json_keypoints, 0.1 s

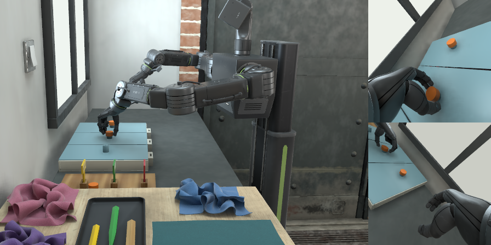R 410 -399 152, 0 1 -100, 99 10 0, 39, tips 13 13 104, 20 65 105, 6 66 105, -9 34 55, -18 33 50. L 568 -60 68, 0 1 -100, -72 70 0, 38, tips 12 -14 105, 20 -64 106, 5 -64 105, -8 -33 56, -18 -33 50. Base. Camera 695 1467 501, -26 -93 -25, -96 26 3
{"right": {"points": [409.8, -399.6, 272.2, 380.5, -401.9, 152.1, 439.6, -395.9, 152.3], "thumb": [12.9, 13.5, 104.4], "index": [20.0, 65.3, 105.5], "middle": [5.7, 65.7, 105.2], "ring": [-8.7, 33.9, 55.2], "little": [-18.2, 33.0, 49.7]}, "left": {"points": [567.9, -61.0, 188.0, 547.3, -40.1, 68.2, 588.7, -80.4, 67.9], "thumb": [12.3, -14.0, 104.6], "index": [20.1, -64.4, 105.5], "middle": [5.2, -64.4, 105.4], "ring": [-8.3, -33.4, 55.5], "little": [-17.5, -32.6, 49.8]}, "base": [0.0, 0.0, 0.000]}

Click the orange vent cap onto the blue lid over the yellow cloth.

{"right": {"points": [410.0, -399.5, 272.1, 380.7, -401.9, 152.0, 439.9, -395.9, 152.2], "thumb": [13.0, 13.3, 104.4], "ring": [-8.8, 33.8, 55.2], "little": [-18.0, 33.0, 49.4]}, "left": {"points": [568.2, -61.0, 188.2, 551.4, -43.8, 68.3, 585.3, -76.7, 68.1], "thumb": [12.3, -20.0, 104.6], "index": [20.1, -58.4, 105.5], "middle": [5.2, -59.4, 105.4], "ring": [-8.3, -33.4, 55.4], "little": [-17.3, -32.6, 49.9]}}
